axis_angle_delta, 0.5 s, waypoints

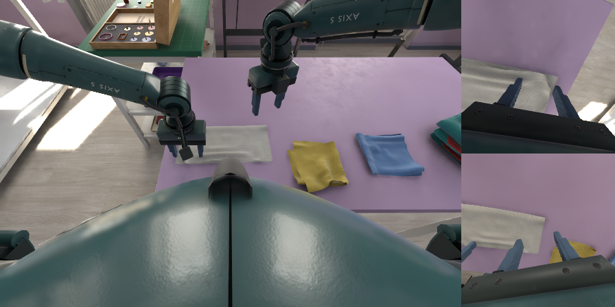R 500 -103 930, -2 -1 -100, 41 -91 0, 62. L 398 123 850, 4 7 -100, -4 100 7, 62. Base. Head 0 57. Camera 99 0 1308, 54 0 -84, 0 -100 0

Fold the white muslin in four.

right position: 1.9 7.5 -3.0; rotation: -0.07 0.29 -0.96 22.7
left position: -0.3 -5.4 2.7; rotation: -0.44 -0.88 -0.19 6.3
base: 0.0 0.0 0.0
